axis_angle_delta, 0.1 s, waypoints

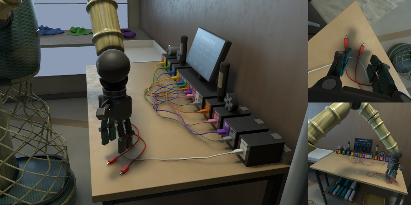R 558 -704 68, 0 0 -100, -70 71 0, 55. Base. Camera 565 -1401 523, 13 89 -43, 99 -13 2

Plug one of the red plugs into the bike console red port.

position: 0.0 0.0 -0.3; rotation: -0.12 0.48 0.87 0.2; gripper: 5.6
base: 0.0 0.0 0.0
